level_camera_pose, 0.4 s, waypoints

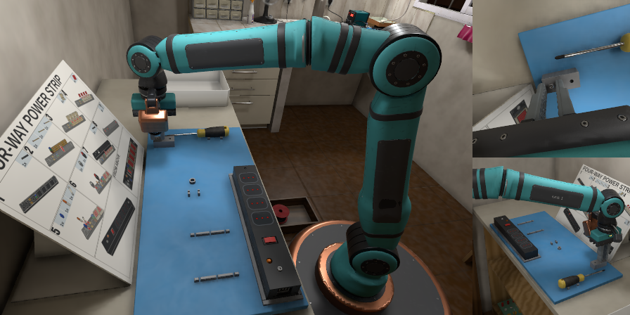R -188 462 685, 0 100 1, 98 0 20, 17. Camera 514, 5 61 79, 100 -9 0
R453616421500600501598500520017

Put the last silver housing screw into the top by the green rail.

R453616421500600500598500520017
